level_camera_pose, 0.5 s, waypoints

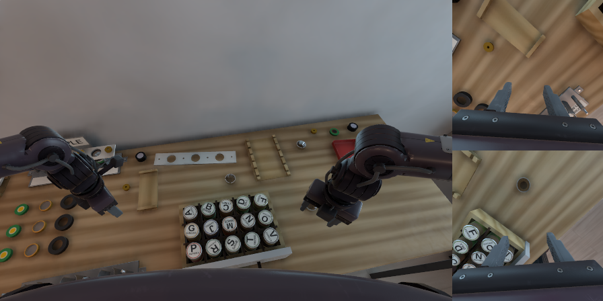R 249 578 191, 0 100 0, 82 0 -57, 66. L -340 616 231, 0 100 0, 70 -1 -71, 55. Base. Head 0 55. Camera 749, 0 82 57, 100 0 0
R562644298500600500582500443066 L415654308500600500570499429055 B500500500 E500500

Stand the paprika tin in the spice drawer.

R563644298500600500582500443066 E500499
